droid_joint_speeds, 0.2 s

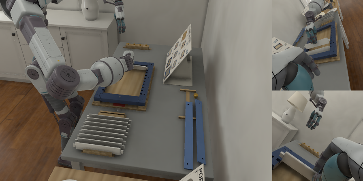R joints 61 43 -85 108 117 -24 -70, 481 87 895, 2 52 -85, -2 86 52, 0, tips 22 46 153, 29 67 154, 7 66 154. L joints 45 107 -69 128 122 -32 -66, 342 432 992, 1 0 -100, -46 89 0, 50, tips 22 -23 153, 29 -93 155, 6 -93 154. Torso joints 555. Base. Camera 757 -1329 1736, -13 80 -59, 99 16 0

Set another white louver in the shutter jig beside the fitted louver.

[-0.06, -0.01, 0.07, -0.03, 0.07, -0.08, -0.10, 1.00, 0.000, 0.000, 0.000, 0.000, 0.000, 0.000, 0.000, 0.000, 0.000, 0.00, 0.00, 0.00, 0.01, -0.01, 0.00, 0.01, 0.58, 0.000, 0.000, 0.000, 0.000, 0.000, 0.000, 0.000, 0.000, 0.000, 0.000, 0.000, 0.000, 0.00]
